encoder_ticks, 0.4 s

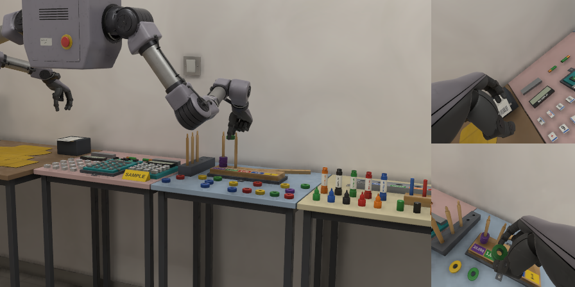R joints 0 36 110 47 -69 14, 478 -365 179, -6 29 -96, 100 6 -5, 17, tips 15 24 124, 22 68 125, 5 44 64, -12 41 58, -27 39 52. L joints -25 76 120 40 -45 43, 439 462 243, 0 0 -100, -100 0 0, 48, tips 15 -15 124, 23 -78 125, 5 -78 125, -11 -40 66, -27 -38 59. Torso joints 531. Base. Camera -1507 -1339 526, 87 46 -17, 47 -88 1
2048,2458,3295,2579,1262,2207,17,15,24,124,22,68,125,5,44,64,-12,41,58,-27,39,52,1760,2912,3414,2502,1539,2542,48,15,-15,124,23,-78,125,5,-78,125,-11,-40,66,-27,-38,59,531,0,0,2048

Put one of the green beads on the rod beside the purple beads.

2235,2344,3164,2510,1157,2138,2,16,33,123,22,60,124,5,45,64,-12,42,57,-27,40,52,1756,2917,3414,2502,1543,2546,48,15,-15,124,23,-78,125,5,-78,125,-11,-40,66,-27,-38,59,531,0,0,2048
